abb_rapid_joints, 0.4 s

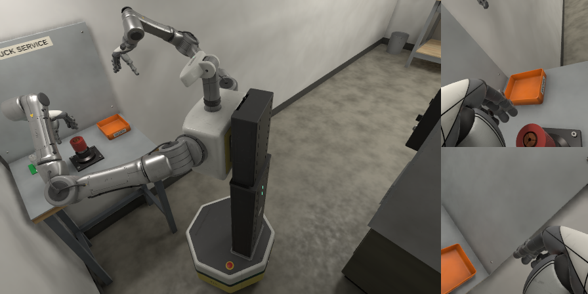R joints 95 55 -43 95 -105 105 -125, 595 -128 1189, 0 0 -100, 100 0 0, 104, tips 9 -10 133, 25 112 135, 7 113 135, -11 113 131. L joints 65 54 -21 94 100 -97 -23, 657 247 1063, 0 0 -100, -25 97 0, 85, tips 10 -1 134, 25 -101 135, 6 -102 135, -11 -103 131. Torso joints 613. Base. Camera -335 735 1751, 33 -65 -68, -91 -41 -4
T_ROB_R: MoveAbsJ [95.4,55.4,-43.4,94.8,-105.0,105.2,-125.4], vmax, fine, tool0;
T_ROB_R: g_MoveTo 103.7;
T_ROB_R: Set_thumb [8.8,-9.9,133.1];
T_ROB_R: Set_index [24.9,112.2,134.9];
T_ROB_R: Set_middle [6.5,112.7,135.3];
T_ROB_R: Set_ring [-11.4,113.1,131.3];
T_ROB_L: MoveAbsJ [64.8,54.1,-20.7,93.9,100.2,-97.1,-23.3], vmax, fine, tool0;
T_ROB_L: g_MoveTo 84.6;
T_ROB_L: Set_thumb [10.4,-0.6,133.9];
T_ROB_L: Set_index [24.7,-101.2,135.4];
T_ROB_L: Set_middle [6.4,-101.6,135.3];
T_ROB_L: Set_ring [-11.4,-102.5,131.2];
Set_torso [612.5];
Set_base [0.0,0.0,0.0];

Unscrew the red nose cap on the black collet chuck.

T_ROB_R: MoveAbsJ [95.4,55.6,-43.7,95.1,-104.8,104.9,-125.2], vmax, fine, tool0;
T_ROB_L: MoveAbsJ [77.3,49.7,-37.8,73.5,117.7,-108.6,-66.2], vmax, fine, tool0;
T_ROB_L: g_MoveTo 84.7;
T_ROB_L: Set_thumb [10.4,-0.7,133.8];
T_ROB_L: Set_index [24.7,-101.3,135.2];
T_ROB_L: Set_middle [6.4,-102.0,135.3];
T_ROB_L: Set_ring [-11.4,-102.5,131.3];
Set_torso [614.4];
Set_base [0.1,-0.1,0.0];
